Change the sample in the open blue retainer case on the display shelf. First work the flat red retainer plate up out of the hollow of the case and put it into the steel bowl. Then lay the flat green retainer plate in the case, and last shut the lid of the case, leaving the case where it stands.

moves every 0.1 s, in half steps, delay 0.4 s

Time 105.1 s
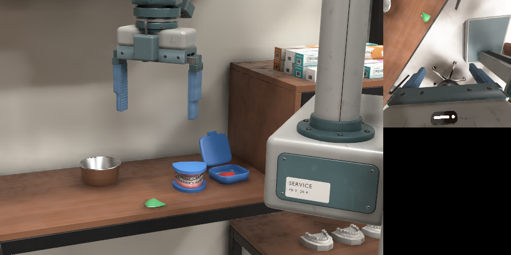C517 R490560469500600500592500462110e545433459

hold
R500504500
R500514500e500514500
R500526500e502528499
R500538500e502540499
R500548500e496546502
R500552500e495548503
R500550500e496546502
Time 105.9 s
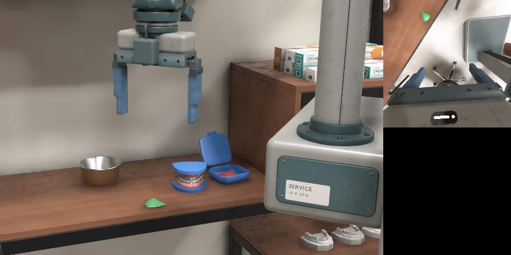C517 R490562469500600500592500462110e545435459

R502544499e500544500
R502544499e500544500
R500542500e500542500
R500540500e500542500
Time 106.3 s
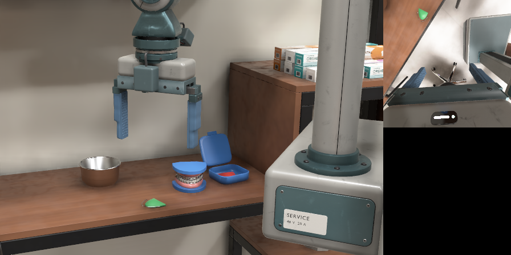C517 R490573469500600500592500462110e544444459

R500538500e502540499
R500540500e502540499
R500542500e500542500
R500542500e500542500
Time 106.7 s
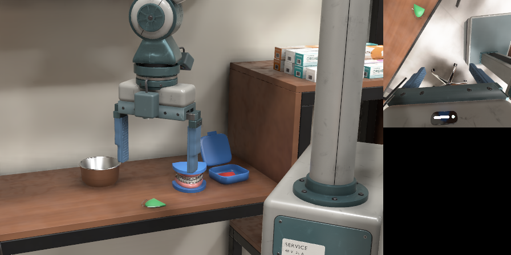C517 R490582469500600500592500462110e544454459

R500536500e504540498
R500526500e510534497
R500514500e508520498
hold
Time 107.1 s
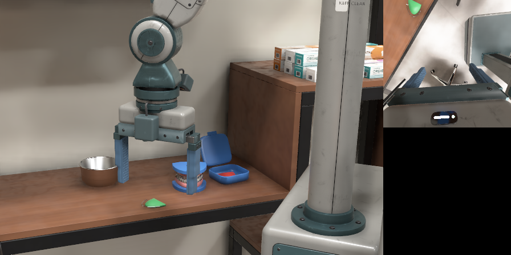C517 R490591469500600500592500462110e544463459

hold
hold
hold
hold
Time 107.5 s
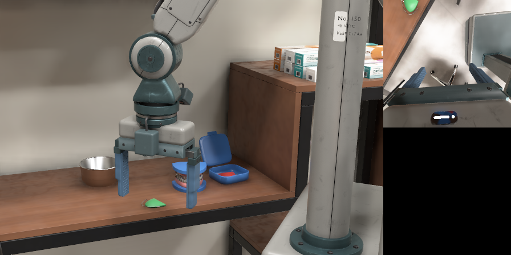C517 R490596469499600500592501462110e545470459

hold
hold
Re505504497
hold
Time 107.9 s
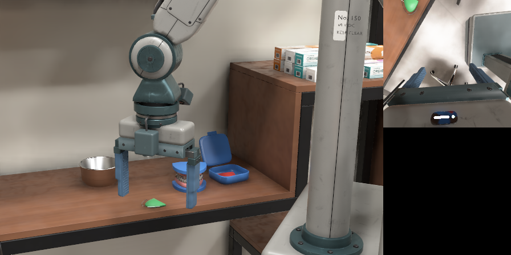C517 R490596469499600500592500462110e545469459

Re512508496
R500498500e513510495
Re515512494
Re515512494
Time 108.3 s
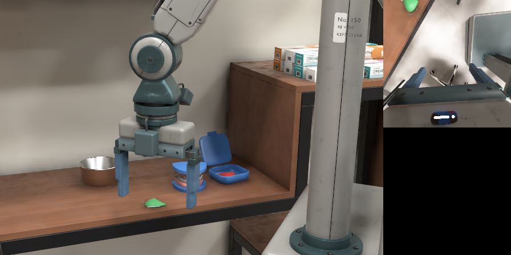C517 R490596469500600500592500462110e545470458

Re517516493
Re520518491
Re520520491
R500498500e522522490
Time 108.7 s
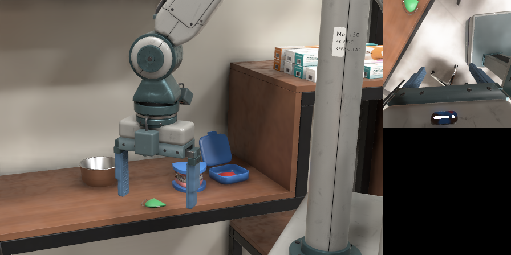C517 R490596469499600500592501462110e548472457

Re522524490
Re522526490
Re522528490
Re522530490
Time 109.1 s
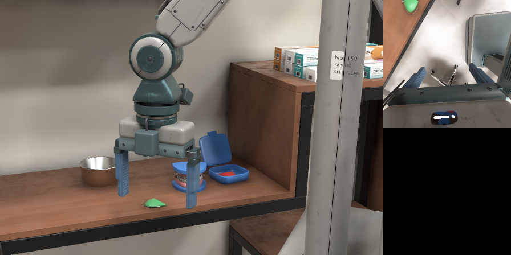C517 R490596469499600500592501462110e552476456

Re522530490
Re519530490
Re519530490
Re518532490
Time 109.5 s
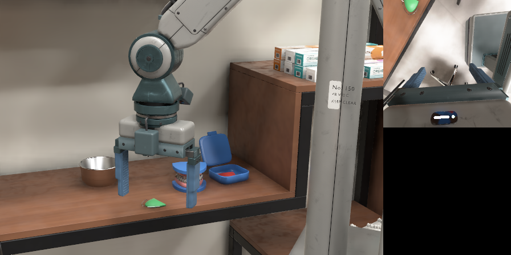C517 R490596469499600500592501462110e556481454

Re518532490
Re518532490
Re516534491
Re516534491
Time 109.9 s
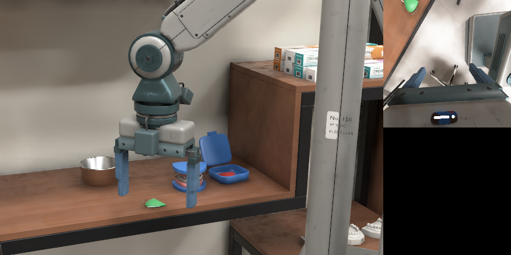C517 R490596469499600500592501462110e561488451

Re516534491
R500500500e514536492
Re514536492
Re511536492
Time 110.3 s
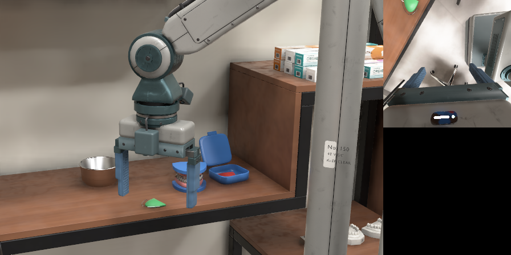C517 R490596469499600500592501462110e565495449

R500500500e511536492
Re512538493
R500502500e511540494
Re511540494
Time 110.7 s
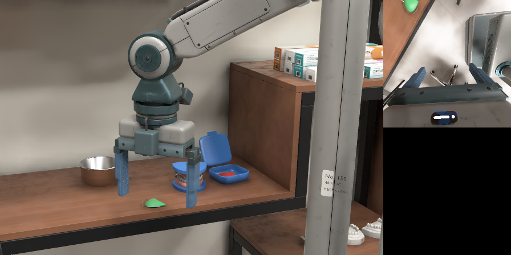C517 R490596469500600500592501462110e568502448

Re509532495
Re505526497
Re503522496
R500502500e503518496
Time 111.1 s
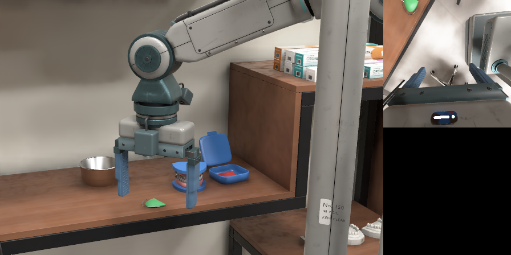C517 R490596469500600500592501462110e571510446

Re504516498
hold
Re502508499
hold
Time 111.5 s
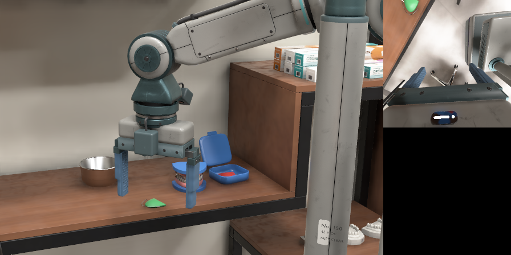C517 R490596469500600500592500462110e572517445

R500502500
hold
hold
R515502524500492500494
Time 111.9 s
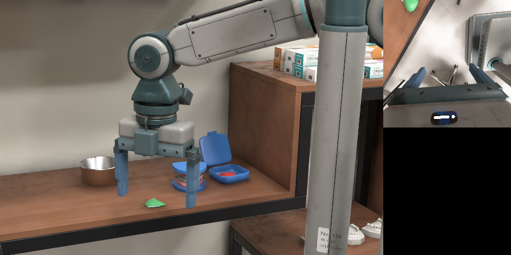C517 R490596469500600500592501462110e573519445

R531502549500482500485
R543502572500472500500
R549502583500466500491
R554504591500466500500
R555504593500466500491
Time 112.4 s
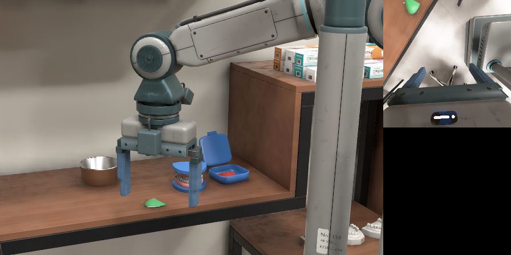C517 R492596473500600500594500466097e573519445

R555504593500464500500
R555502593500464500491
R554502591500464500500
R556504590500464500490
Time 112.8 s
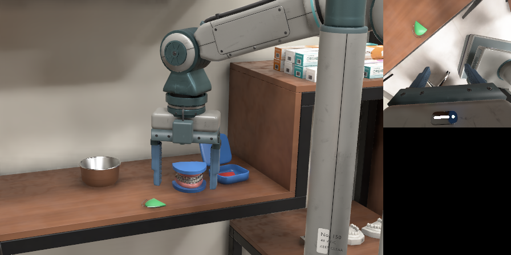C517 R503597491499600500599501489077e577519447

R557504592502464499500
R555504593502464499491
R552504592500464500500
R549506592500466500495
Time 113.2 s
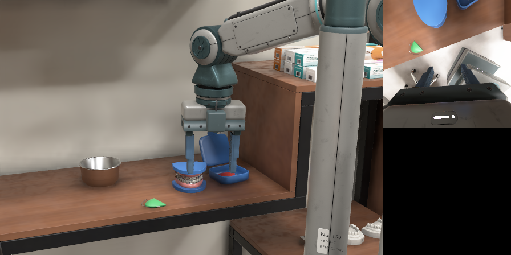C517 R514597511499600500599501516058e578519452

R532512592502472499500
R513520591502478499500
R493526575500488500500
R483522552500496500500
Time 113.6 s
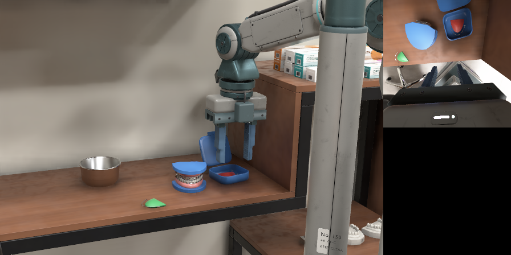C517 R526598530499600499591501542044e578521460

R485512526
R493504508
hold
R500500500
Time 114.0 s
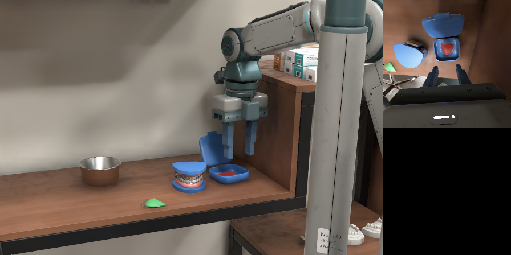C517 R528602548500600499585501553044e574527474

R500502500
R498514505500502500500
R498526508500504500500
R496530509500504500500
R498526508500504500500e488510507
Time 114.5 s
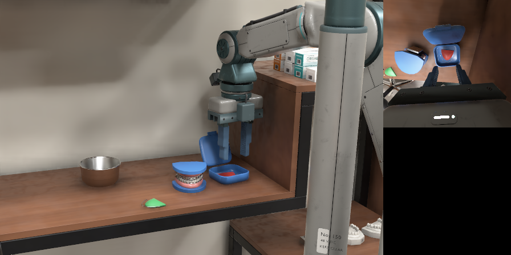C517 R526603550500600500585500553044e573529477

R498522505
R498518501
R500518500
R502522499
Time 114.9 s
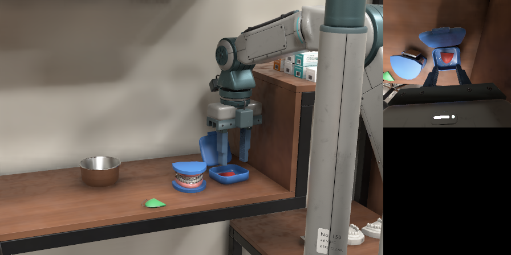C517 R525608551500600500586500552044e572531479

R502524499
R500522500
R500514500
hold
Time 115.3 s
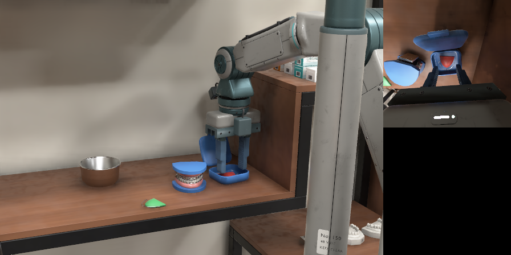C517 R525612552500600500586500551044e570532480

hold
R500500500500500500460
R500500500500500500460
R500500500500500500460
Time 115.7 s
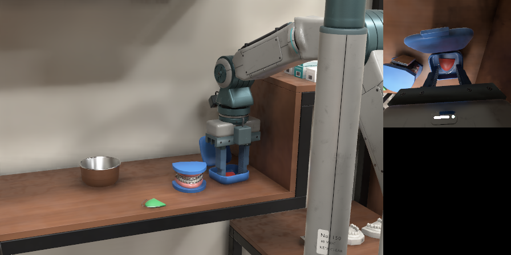C517 R525616552500600499586500551044e570533481

R500500500500500500490
R500500500500500500490
R500500500500500500490
hold
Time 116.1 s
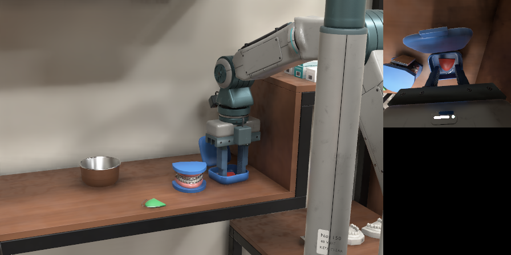C517 R525616552500600500586500551038e570533481

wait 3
R500480500
R500458500
R498436496
R488426495
R458438493504494503500
R425464493505486504500
R406486490505482504500
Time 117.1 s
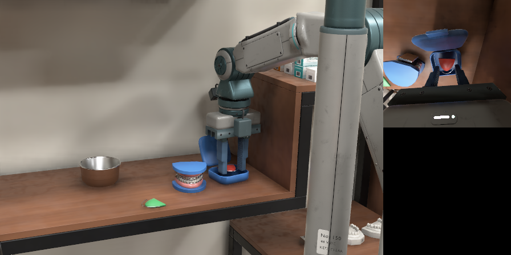C517 R525611552500600500586500551038e570532480

R399496491505484504500
R399500491505484504500
R399500493506484506500
R400500492507484505500
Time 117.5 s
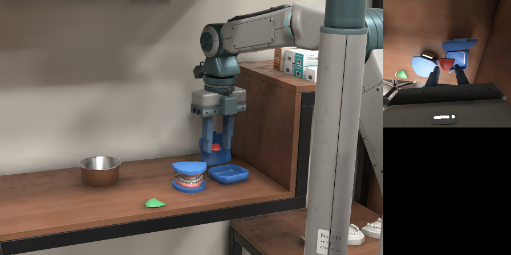C517 R514600550498600502583501556038e568532479

R399502491507484505500
R399504489506486506500
R401504490505486504500
R401508490505486504500
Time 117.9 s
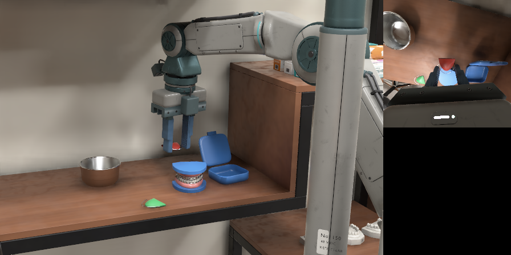C517 R493599549495600505575501566038e558538482

R405510488505486504500
R424510489505490504500
R443506492504494503500
R470502496501496502500
